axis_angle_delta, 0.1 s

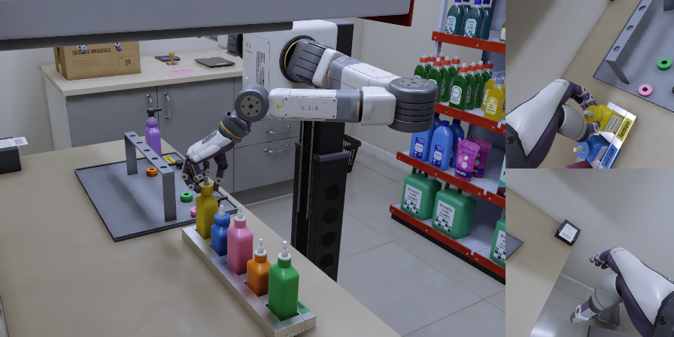R 491 -434 325, 0 0 -100, 100 0 0, 96, tips 15 -12 123, 21 106 124, 4 106 125, -13 107 122, -28 104 102. L 424 355 150, -1 1 -100, -90 43 1, 23, tips 16 -27 124, 24 -66 125, 6 -64 124, -10 -43 56, -22 -41 51. Base. Camera 792 1346 640, -40 -83 -39, -90 43 1

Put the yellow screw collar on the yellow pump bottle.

right position: 0.1 0.0 0.0; thumb: 0.0 0.0 0.0
left position: 0.0 0.0 -0.1; rotation: 0.00 0.00 -1.00 22.5; gripper: 0.9; thumb: 0.2 -1.9 -0.6; index: -0.2 1.3 -0.4; middle: -0.1 0.6 -0.2; ring: 0.0 0.0 0.0; little: 0.1 0.1 0.0
base: 0.0 0.0 0.0
